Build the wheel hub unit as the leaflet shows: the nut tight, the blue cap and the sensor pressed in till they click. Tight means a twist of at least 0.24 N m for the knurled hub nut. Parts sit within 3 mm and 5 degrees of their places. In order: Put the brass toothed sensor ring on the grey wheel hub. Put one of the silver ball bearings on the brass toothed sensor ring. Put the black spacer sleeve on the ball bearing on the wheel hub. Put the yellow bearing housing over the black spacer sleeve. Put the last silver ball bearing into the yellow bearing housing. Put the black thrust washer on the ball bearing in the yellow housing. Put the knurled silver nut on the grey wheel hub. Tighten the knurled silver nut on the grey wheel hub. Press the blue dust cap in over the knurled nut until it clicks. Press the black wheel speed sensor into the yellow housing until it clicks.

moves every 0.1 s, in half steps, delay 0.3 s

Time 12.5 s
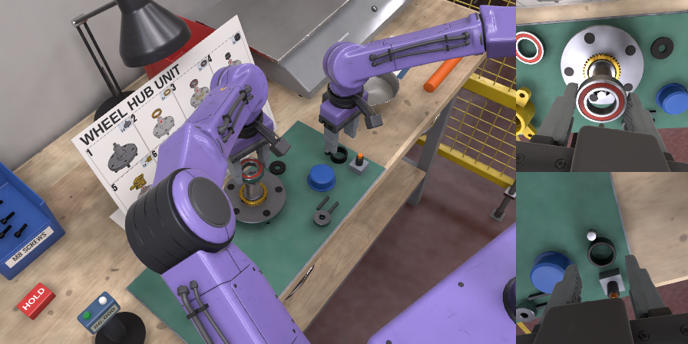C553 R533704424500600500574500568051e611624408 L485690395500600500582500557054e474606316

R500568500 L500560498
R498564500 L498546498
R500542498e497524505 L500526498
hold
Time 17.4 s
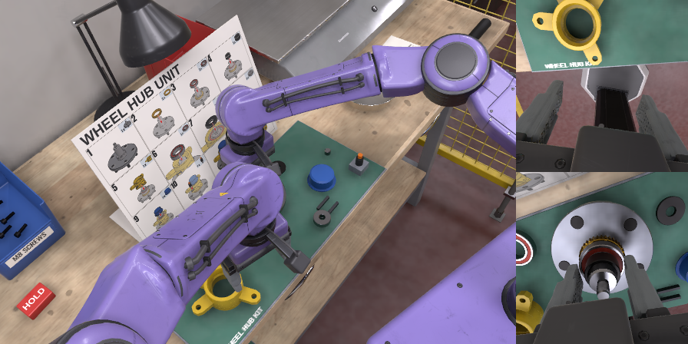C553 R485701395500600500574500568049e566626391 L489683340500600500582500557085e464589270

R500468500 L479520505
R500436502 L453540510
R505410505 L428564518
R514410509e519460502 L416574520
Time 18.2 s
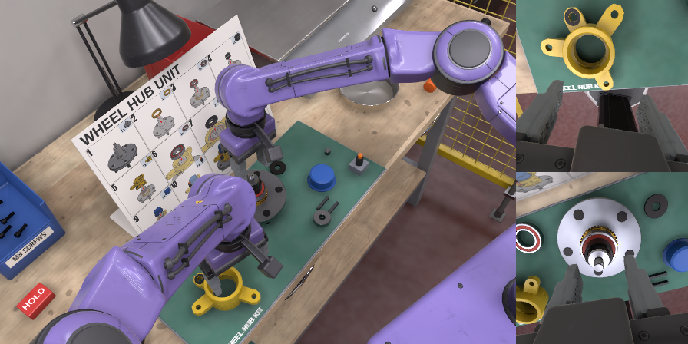C553 R486688396499600500574500568049e569620390 L478693343501600499582500557085e460593274

R610496574e600490546
R610496574e603494539 L500500500
R610496574e601496531
R608498575e600500525
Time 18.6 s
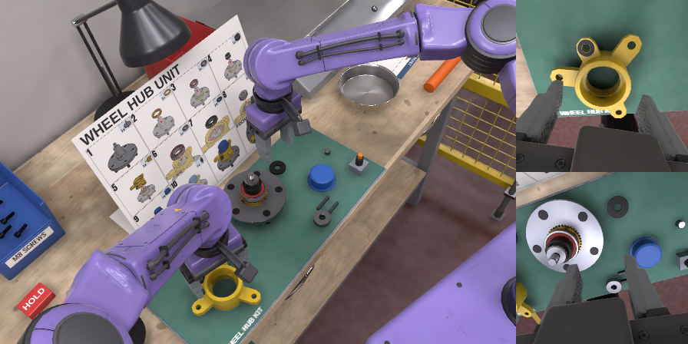C553 R500684406499600500574500568049e581616397 L470700345500600500582500557085e456598277

R609498577e597506522
R608500575e594510516
R599500568e582510511
R584498557e567510506
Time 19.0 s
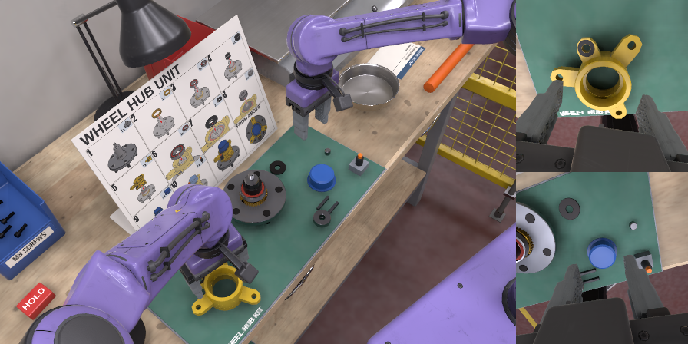C553 R518683418499600500574500568049e598615403 L470700345500600500582500557085e456598277

R553498537
hold
R507500505
hold
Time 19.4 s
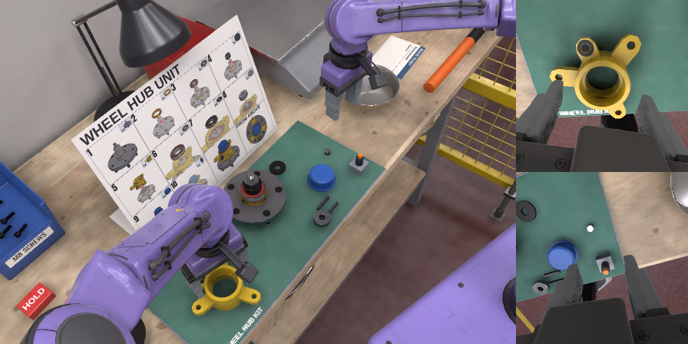C553 R533683428499600500574500568049e613617405 L471700345500600500582500557085e456598276

hold
hold
L502522500
L502546500
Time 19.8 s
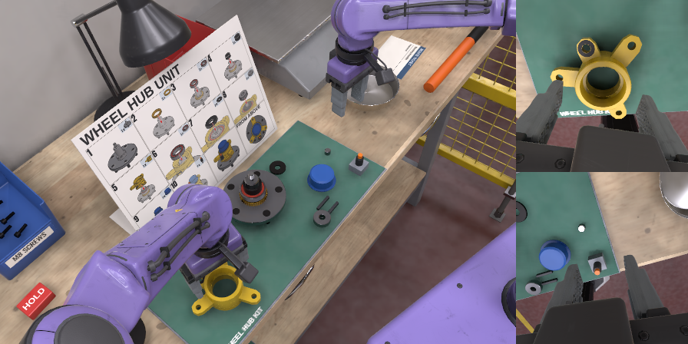C553 R536683431500600500574500568049e615617405 L470700345500600500582500557085e456598276

L500558500e488522529
L500554500
L500534500502500500500
hold
L502504500
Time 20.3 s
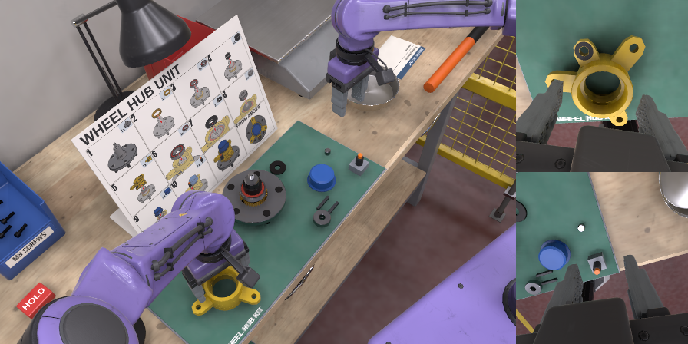C553 R536683431500600500574500568049e615617405 L471704344500600500582500557085e455600280

L502500500500500500460
L500500500500500500460
L500500500500500500460
L498500500500500500490
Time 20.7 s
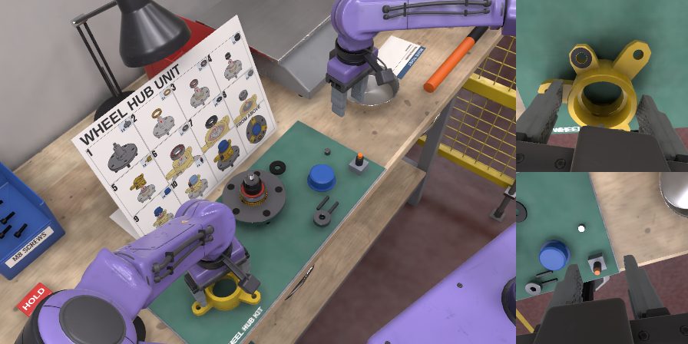C553 R536683431500600500574500568049e615617405 L471710345500600500582500557085e454602282

L498496502500500500490
R500500500 L503476512500504500490
L506450527500510500500
L513422552500520500500
L522402573502530500500e516484519
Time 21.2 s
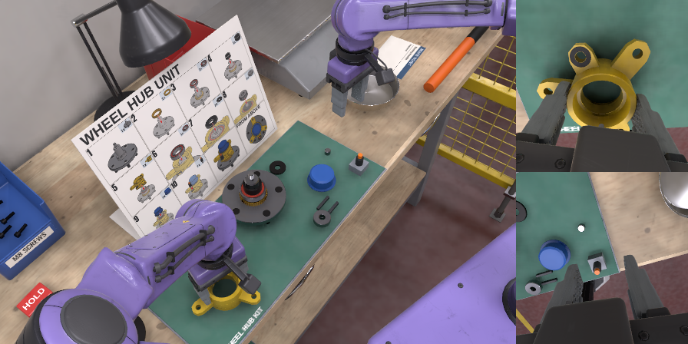C553 R536683431500600500574500568049e615617405 L471710345500600500582500557071e454602282

L527396586502536502500e519488533
L528396592502536502500
L527402594502536502500
L527410596502538500500
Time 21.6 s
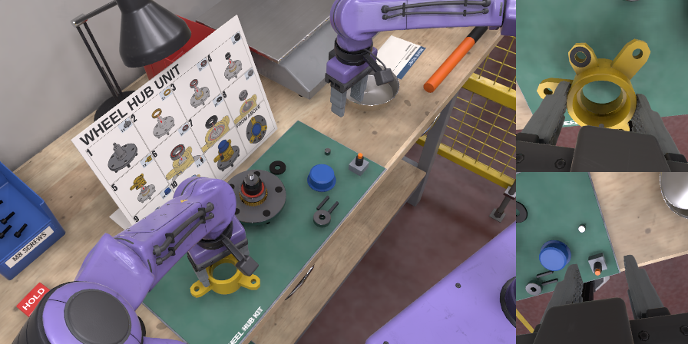C553 R536683431500600500574500568049e615617405 L472701351501600500587500549071e456599283

L530430600500540500500
L531452604500542500500e528522582
L532476608502544500500
L532488608502544500500
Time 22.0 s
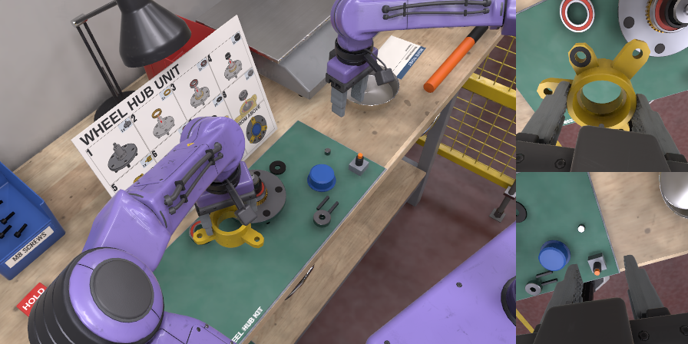C553 R536683431500600500574500568049e615617405 L476685367500600500596500529071e461598291

L527496596502538500500
L523500575502530502500
L514500546502520502500
hold
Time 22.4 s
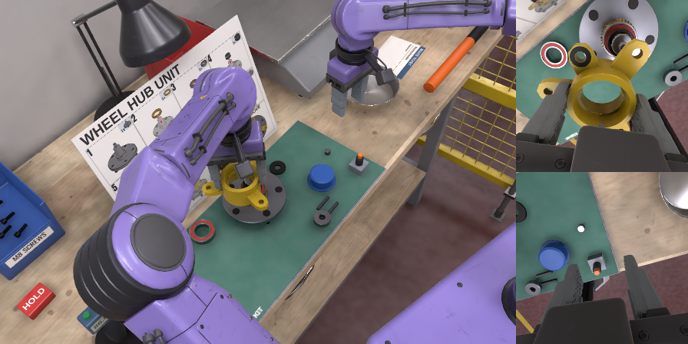C553 R536683431500600500574500568049e615617405 L482679385501600499600499504071e466602305

hold
L500494498
hold
hold
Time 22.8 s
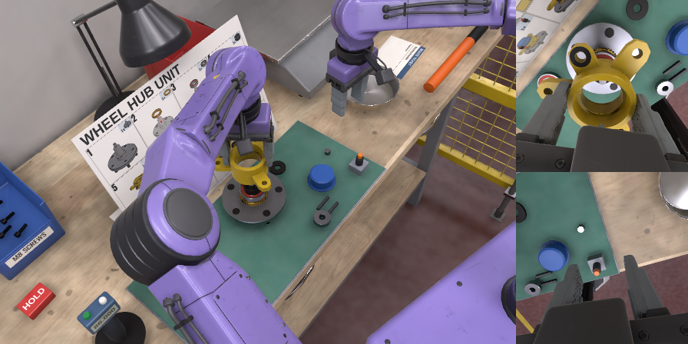C553 R536683431500600500574500568049e615617405 L485680395500600500599500490071e470607314

L502508498
L501524496
L501546496e489520506
L501556496
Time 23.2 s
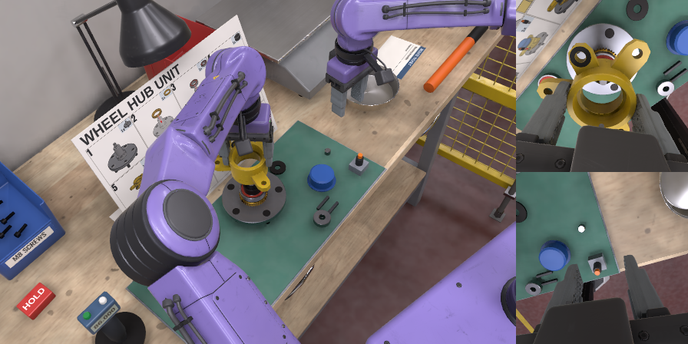C553 R536683431500600500574500568049e615617405 L484680395500600500599500490071e470607314

L502560498
L502556498
L502546500
L502538498500498500514
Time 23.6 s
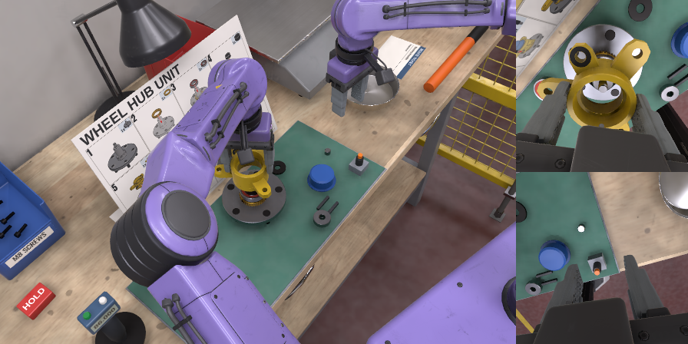C553 R536683431500600500574500568049e615617405 L484685395500600500599500490071e469610315

L502522498500498500511
hold
hold
L500504500
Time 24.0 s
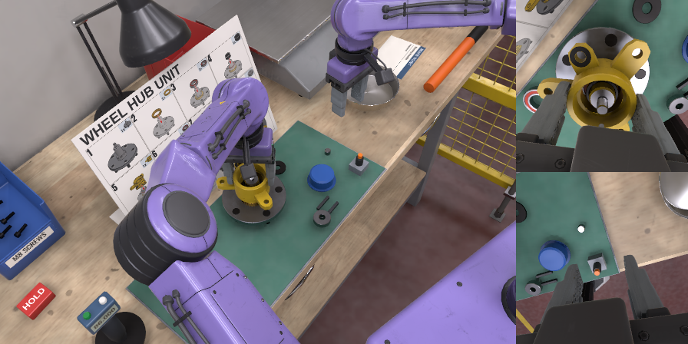C553 R536683431500600500574500568049e615617405 L485696395500600500599500490082e468613317

hold
hold
hold
L500470498
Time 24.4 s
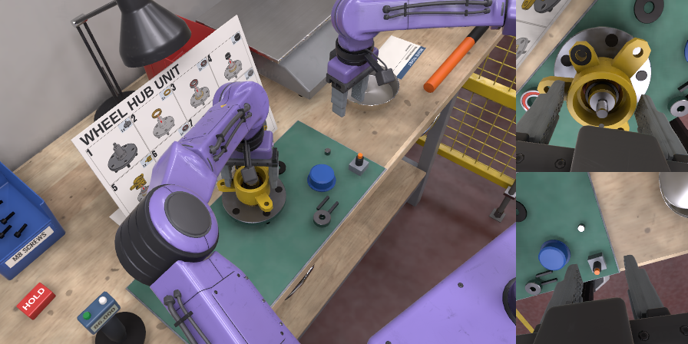C553 R536683431500600500574500568049e615617405 L485698395500600500600500491082e468614317

L498444498e499480484
L488426492
L474434483
L448462466500498500500
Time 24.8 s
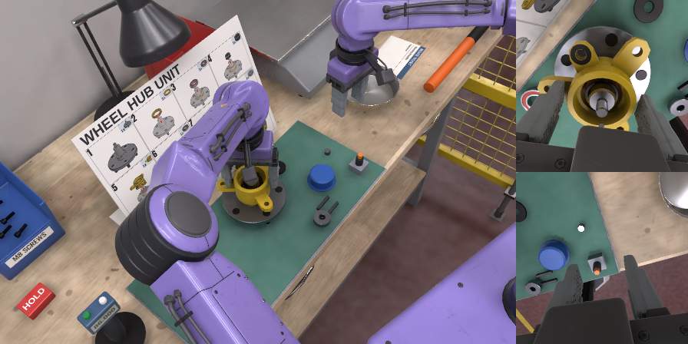C553 R536683431500600500574500568049e615617405 L485697395500600500600500491082e468614317

L424492453500496500500
L408520442500496500500e446504442
L403536439500496500485e444516443
L410556444e449526452
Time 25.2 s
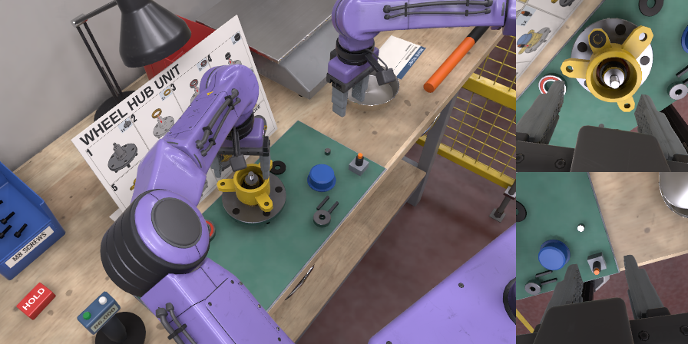C553 R536683431500600500574500568049e615617405 L480686391500600500600500491082e467609312

L424572453500496500500e458534466
L445580465
L460574476
L478552484
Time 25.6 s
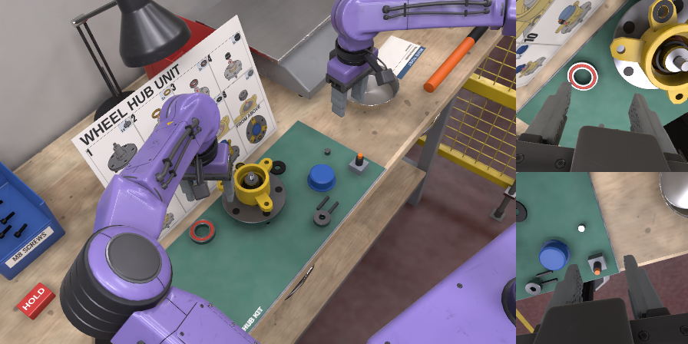C553 R536683431500600500574500568049e615617405 L464693382500600501600500493067e458611303

hold
hold
hold
hold
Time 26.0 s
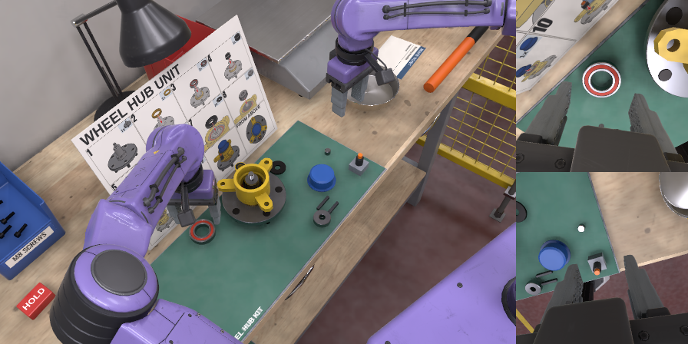C553 R536683431500600500574500568049e615617405 L457704378500600501600500494067e453616300

hold
L500526502
L502552502
L502566500498500500500
L500560500e498532517
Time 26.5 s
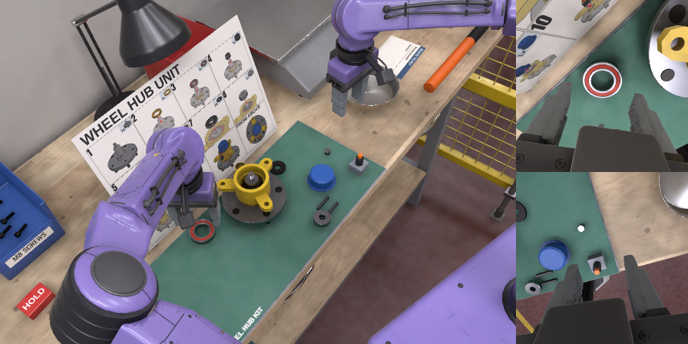C553 R536683431500600500574500568049e615617405 L457704378500600501600500494067e453616300

L500538500
L500520500
hold
L500500500500500500460
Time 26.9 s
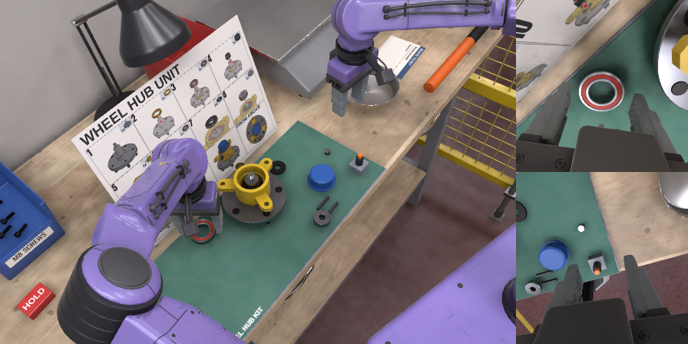C553 R536683431500600500574500568049e615617405 L458713378500600500600500494067e453620303

L500500500500500500460
L500500500500500500460
L500500500500500500490
L500494500500500500490
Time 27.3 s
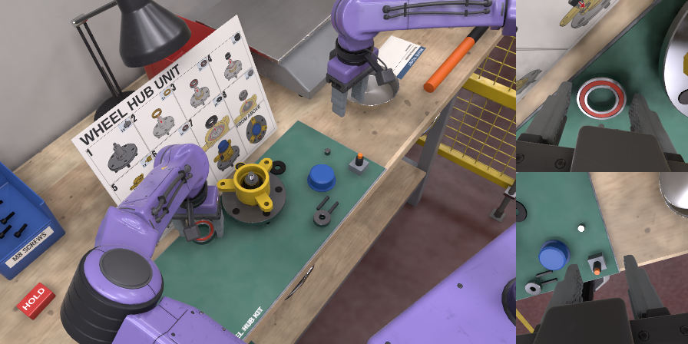C553 R536683431500600500574500568049e615617405 L457716378500600500600500494055e453622304

L504466501500500500490
L510432506
L523398513e514452491
L538382522e521448495
L554380531500500500500e530450508
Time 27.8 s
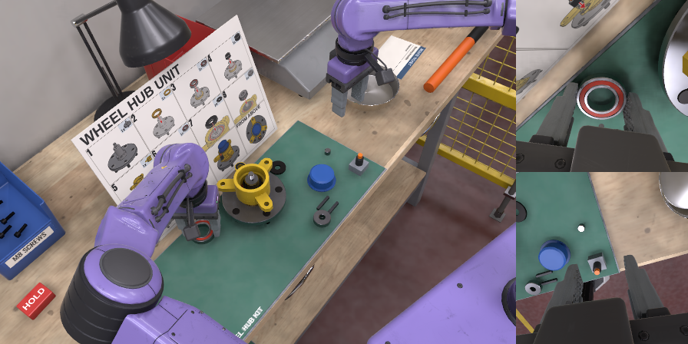C553 R536683431500600500574500568049e615617405 L457715378500600500600500494054e453621303

L566388541e539454520
L583414553e549466538
L595442561e557478555
L600474562e558494561
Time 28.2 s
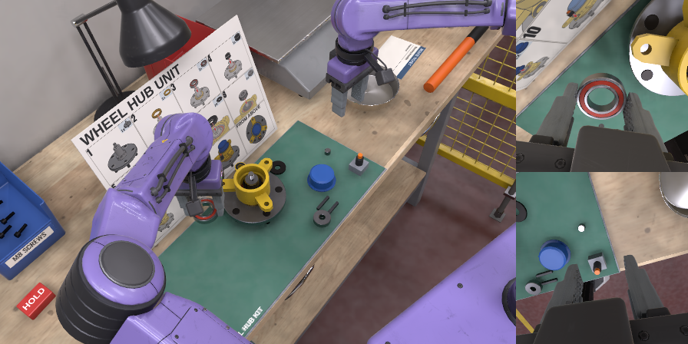C553 R536683431500600500574500568049e615617405 L463697381500600500600500495054e456613302

L588492555
L559502536
hold
hold
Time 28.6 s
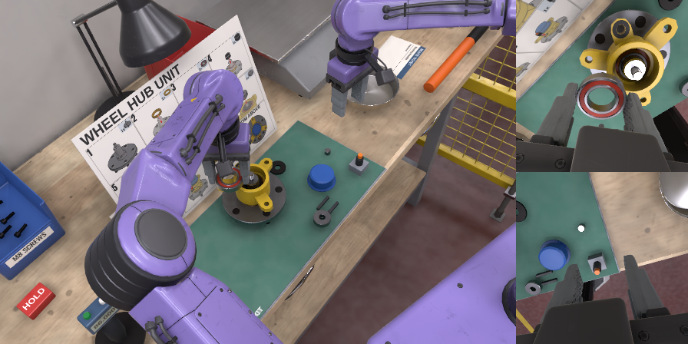C553 R536683431500600500574500568049e615617405 L477685390500600500600500495054e465608310

hold
hold
hold
L502516500
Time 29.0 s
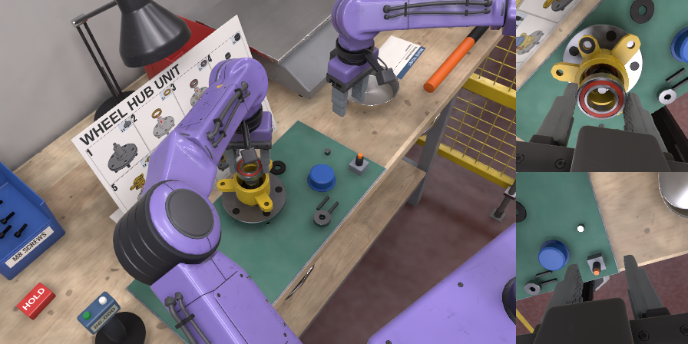C553 R536683431500600500574500568049e615617405 L485686395500600500600500495054e470609315

L502534500
L500546498
L500546500500500500515
L500532500500500500511
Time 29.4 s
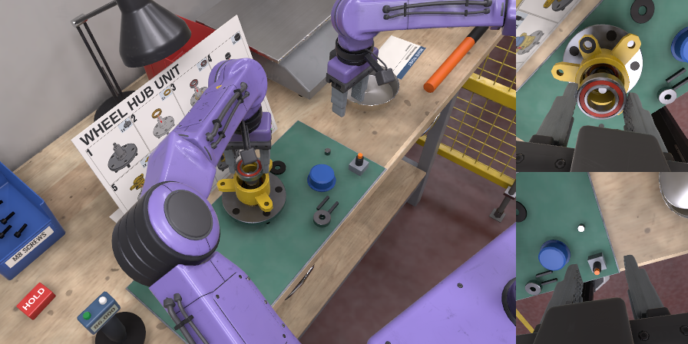C553 R536683431500600500574500568049e615617405 L485686395500600500600500495054e469609315

hold
hold
hold
hold
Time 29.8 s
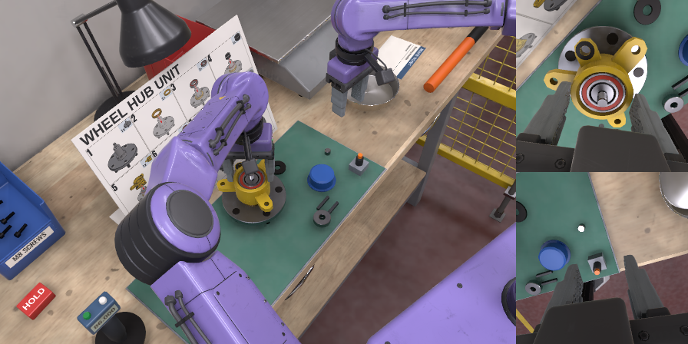C553 R536683431500600500574500568049e615617405 L485693395500600500600500494064e469612317

R489506496500512500500 L503470495
R478512493500524500500 L508444490e498474482
R467518489500536500500 L529436471e497460470
R460522486500542500500 L552454446e496454462
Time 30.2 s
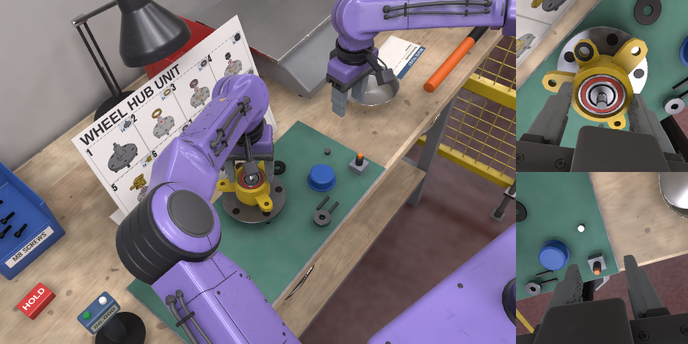C553 R536683431500600500574500567049e615617405 L485694395500600500600500494065e469612317

R458524485500544500500 L577476422e500448455
R456524485500546500500 L592486406500500500483e504446452
R458524485500546502500 L601494398e510446453
R456524485502548502500 L602496396e515448456
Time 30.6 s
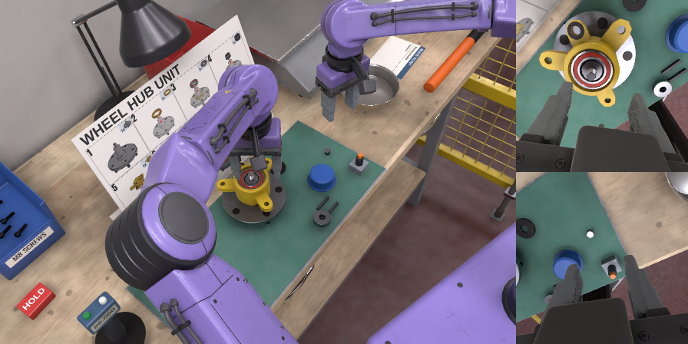C553 R532685429500600500584500554049e611616405 L489686391500600500600500494065e469606313

R456522485502546502500 L604496395e521452463
R456522485500546500500 L600496396e523456466
R456524485500546500500 L594498404e525460472
R456524485500546500500 L578500417e524468478
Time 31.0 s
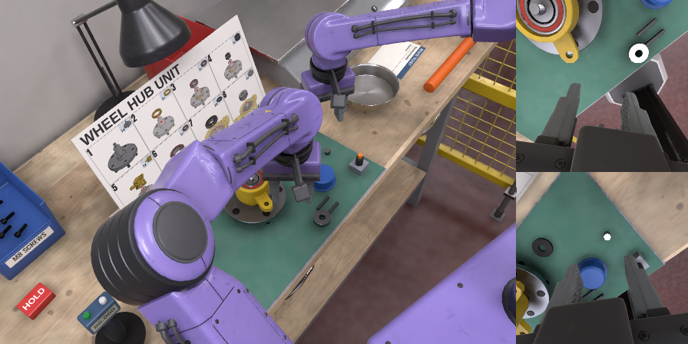C553 R524690427500600500596500530049e603616404 L504684375500600501600500494048e470597305

R456526487500548502500 L554500445
R456524487500546502500
R456524487500546502500
R456524487500546500500e454510486
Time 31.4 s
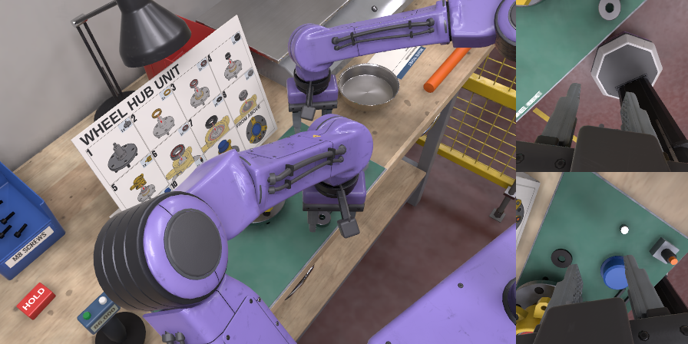C553 R517693424501600500600499503049e594616402 L520683359499600501600501495048e474590300

R456524485500546500500e454514486
R456524485500546500500e453516484
R456524485502546502500e453514482
R458524485502546502500e455516481
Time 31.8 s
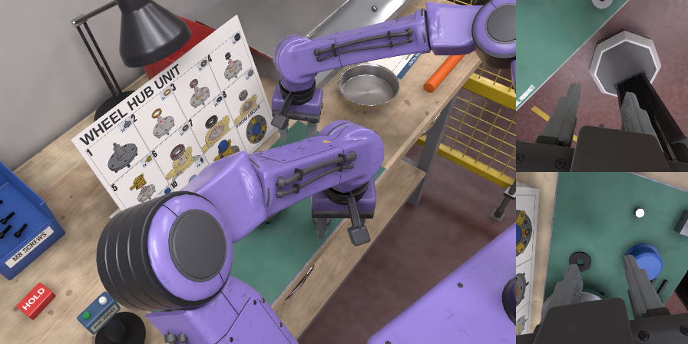C553 R509698422500600500596499472049e586617400 L523683356500600500600500494048e476589299

R460522486500542502500
R467518489500536502500
R478512493500524500500
hold
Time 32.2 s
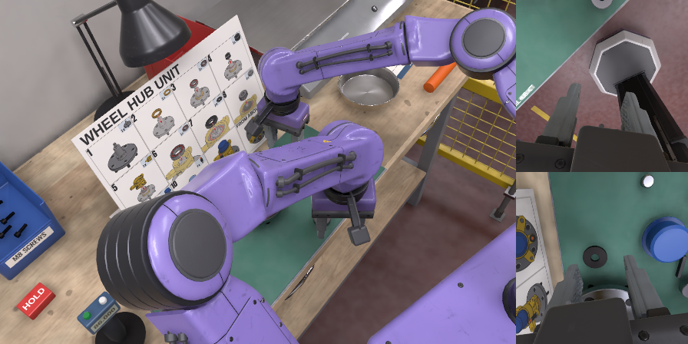C553 R501702419500600500585500448049e578620397 L523683356500600500600500494048e476589299

hold
hold
hold
R500530500500498502500
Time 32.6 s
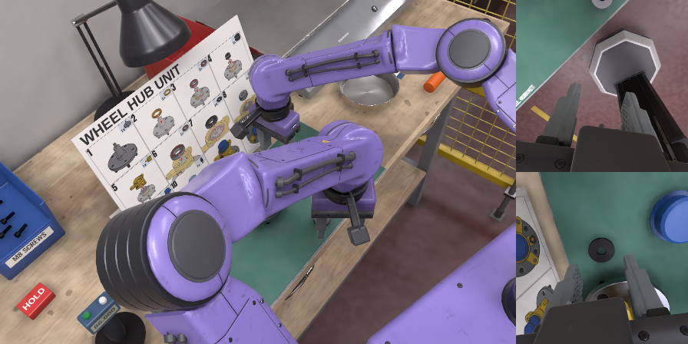C553 R498704418501600500577500437049e573622395 L523683356500600500600500494048e476589299

R500560500500496502500
R500578500
R500570502 L500500500
R500546500
hold
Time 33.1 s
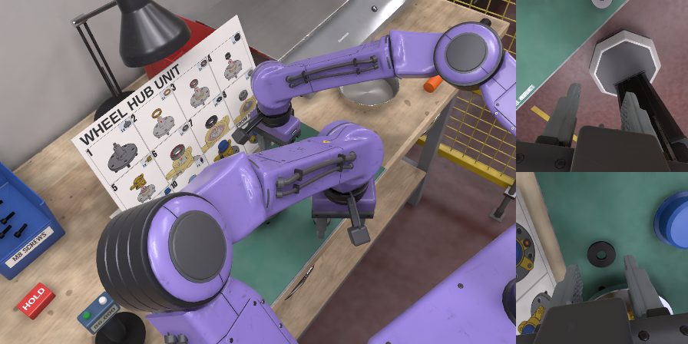C553 R498710418500600500578500438049e573623395 L523683356500600500600500494048e476589299

hold
R502500500500500500460
R500500500500500500460
R500500502500500500460
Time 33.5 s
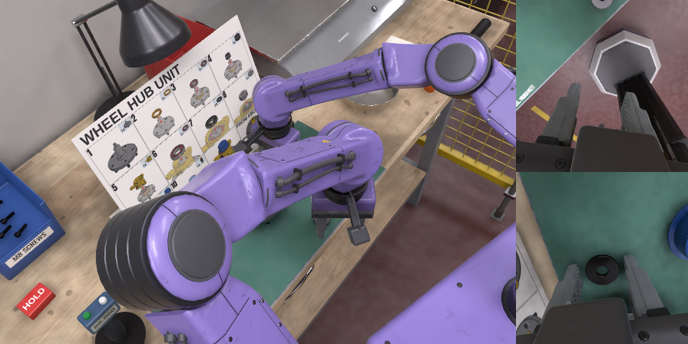C553 R498718418500600500578500438049e571628395 L523683356500600500600500494048e476589299

R500500500500500500490
R500494500500500500490
R500464500500500500490e509484502
R500426500e516464500
R500388500e522446497
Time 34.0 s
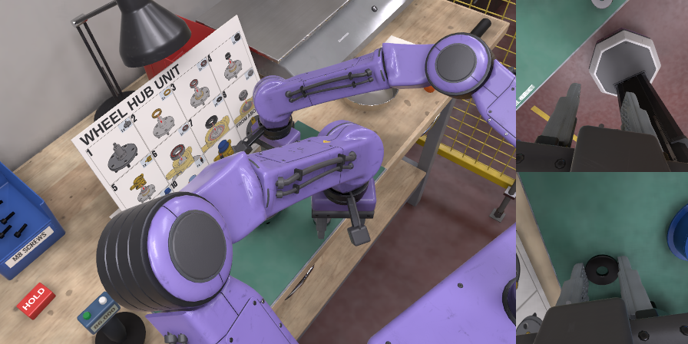C553 R498718418500600500578500438036e571628395 L523683356500600500600500494048e476589299

R499368494e518436490
R485376470e506442480
R469396443
R453428416
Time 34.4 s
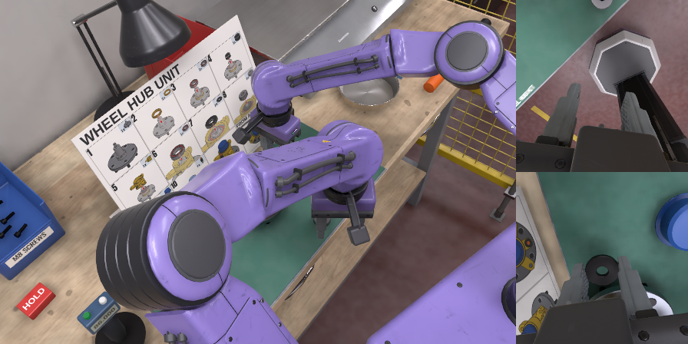C553 R498705418499600500578501438036e573623395 L523683356500600500600500494048e475589299

R446452401
R445480399
R452498410e461498463
R468506439e473506479
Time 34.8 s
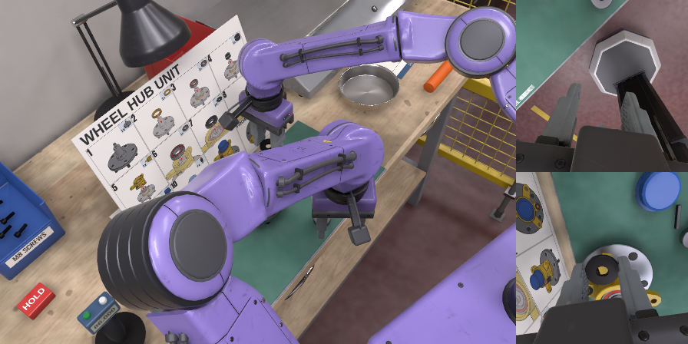C553 R493689409499600500578501438036e573614391 L523683356500600500600500494048e476589299

R483504469
hold
hold
hold
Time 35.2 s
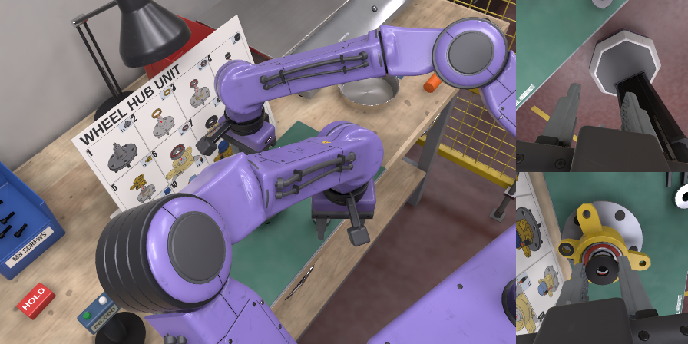C553 R485688395500600500578500438036e566613384 L523683356500600500600500494048e476589299

hold
R500512500
R500524500
R500534500
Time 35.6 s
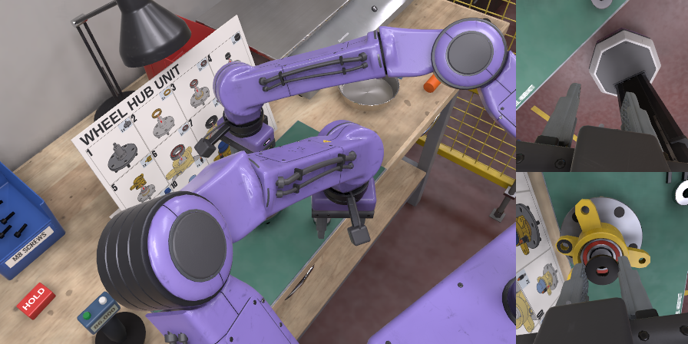C553 R485688395500600500578500438036e566613384 L523683356500600500600500494048e476589299

R500534500500500500514
R500524500500500500512
hold
R500504500
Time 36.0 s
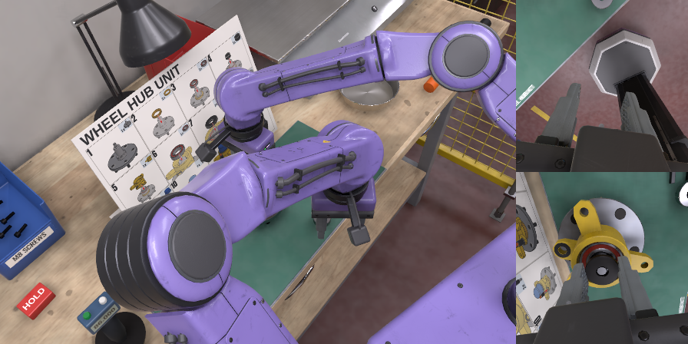C553 R485692395500600500578500438036e565614384 L523683356500600500600500494048e476589299

hold
hold
R500472502
R505446503
R519428514e528464506
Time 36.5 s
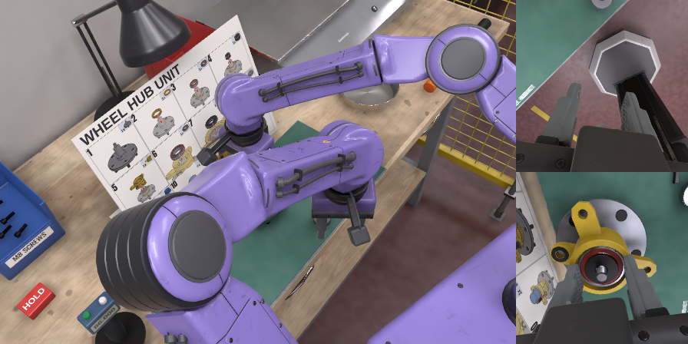C553 R485694395500600500578500438048e565615384 L523683356500600500600500494048e476589299

R540432526e545462517 L500502502500502500500
R565440543e564460529 L498516521500508500500
R582446558500500500483e579458532 L496536546500518500500
R595448567e587460534 L491554572500528500500
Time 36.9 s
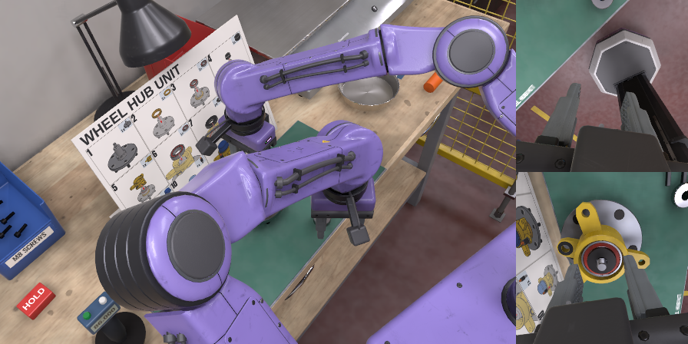C553 R486686396500600500578500438048e566612384 L523683356500600500600500494048e476589299

R597450571e591466531 L488566585500534500500
R599452570e590472527 L487572591500536500500
R599450568e589476522 L487574591502536500500
R600450566e588480518 L487568581502534500500
